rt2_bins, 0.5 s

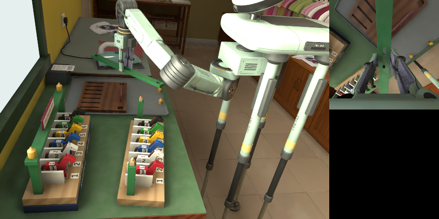R 652 -108 1064, 0 -1 -100, -76 -65 0, 30. Base. Camera 756 1028 1524, -23 -83 -50, -97 20 10

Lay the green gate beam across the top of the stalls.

0 125 222 140 129 128 67 215 128 128 128
